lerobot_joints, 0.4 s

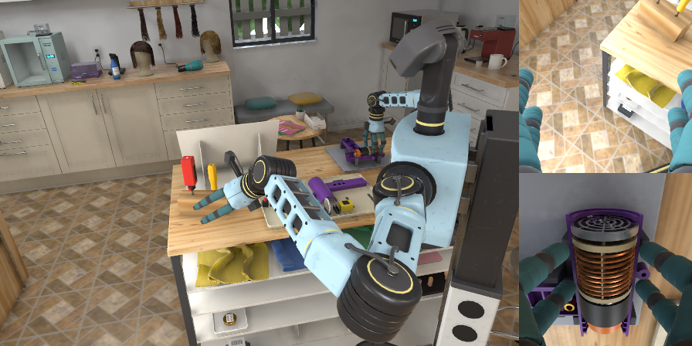R joints 89 97 -104 66 -83 76 19, 305 -690 79, 1 1 -100, -62 78 0, 56, tips 19 -37 131, 19 35 131, -19 35 131, -19 -35 131. L joints 80 99 -63 139 -99 52 -60, 463 276 316, 75 -25 -61, -32 -95 0, 112, tips 19 66 131, 19 -66 131, -19 -66 131, -19 66 131. Torso joints 686. Base. Camera 3 915 793, 43 -77 -46, -89 -46 -6
{"right_j1.pos": 89.1, "right_j2.pos": 97.0, "right_j3.pos": -103.8, "right_j4.pos": 65.8, "right_j5.pos": -82.9, "right_j6.pos": 76.4, "right_j7.pos": 19.5, "right_grip.pos": 50, "right_thumb_x.pos": 18.6, "right_thumb_y.pos": -36.6, "right_thumb_z.pos": 130.7, "right_index_x.pos": 18.6, "right_index_y.pos": 35.1, "right_index_z.pos": 130.7, "right_middle_x.pos": -18.6, "right_middle_y.pos": 35.1, "right_middle_z.pos": 131.0, "right_ring_x.pos": -18.6, "right_ring_y.pos": -34.9, "right_ring_z.pos": 130.9, "left_j1.pos": 79.9, "left_j2.pos": 98.9, "left_j3.pos": -62.8, "left_j4.pos": 139.2, "left_j5.pos": -99.4, "left_j6.pos": 52.1, "left_j7.pos": -60.2, "left_grip.pos": 100, "left_thumb_x.pos": 18.6, "left_thumb_y.pos": 66.0, "left_thumb_z.pos": 131.1, "left_index_x.pos": 18.6, "left_index_y.pos": -66.1, "left_index_z.pos": 131.0, "left_middle_x.pos": -18.6, "left_middle_y.pos": -66.1, "left_middle_z.pos": 131.0, "left_ring_x.pos": -18.6, "left_ring_y.pos": 66.1, "left_ring_z.pos": 131.0, "t1.pos": 686.1, "forward.pos": 0.0, "left.pos": 0.0, "turn_left.pos": 0.0}

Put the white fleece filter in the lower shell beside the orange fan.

{"right_j1.pos": 93.7, "right_j2.pos": 101.9, "right_j3.pos": -101.1, "right_j4.pos": 93.0, "right_j5.pos": -95.8, "right_j6.pos": 87.4, "right_j7.pos": 43.2, "right_grip.pos": 56, "right_thumb_x.pos": 18.6, "right_thumb_y.pos": -39.2, "right_thumb_z.pos": 131.0, "right_index_x.pos": 18.6, "right_index_y.pos": 39.4, "right_index_z.pos": 130.6, "right_middle_x.pos": -18.6, "right_middle_y.pos": 39.7, "right_middle_z.pos": 131.0, "right_ring_x.pos": -18.6, "right_ring_y.pos": -39.6, "right_ring_z.pos": 131.4, "left_j1.pos": 79.9, "left_j2.pos": 98.8, "left_j3.pos": -62.8, "left_j4.pos": 139.1, "left_j5.pos": -99.4, "left_j6.pos": 52.2, "left_j7.pos": -60.2, "left_grip.pos": 100, "left_thumb_x.pos": 18.6, "left_thumb_y.pos": 66.1, "left_thumb_z.pos": 131.0, "left_index_x.pos": 18.6, "left_index_y.pos": -66.1, "left_index_z.pos": 131.0, "left_middle_x.pos": -18.6, "left_middle_y.pos": -66.1, "left_middle_z.pos": 131.0, "left_ring_x.pos": -18.6, "left_ring_y.pos": 66.2, "left_ring_z.pos": 131.0, "t1.pos": 685.9, "forward.pos": 0.0, "left.pos": 0.0, "turn_left.pos": 0.0}
